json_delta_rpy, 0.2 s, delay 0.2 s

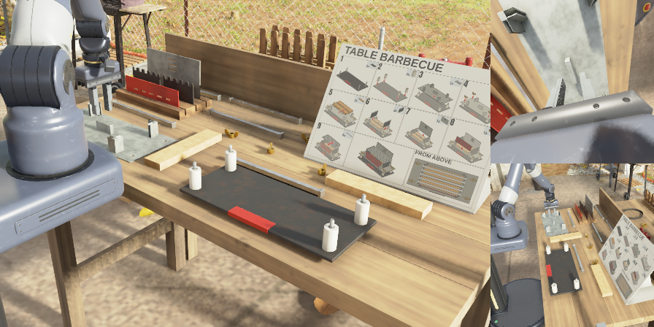R 373 264 73, 0 0 -100, -100 -4 0, 30. Base. Camera -414 -871 582, 70 56 -45, 63 -77 2

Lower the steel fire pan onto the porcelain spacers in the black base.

{"arm": {"position": {"x": 1.0, "y": 0.3, "z": -17.1}, "grip": 0.22}}
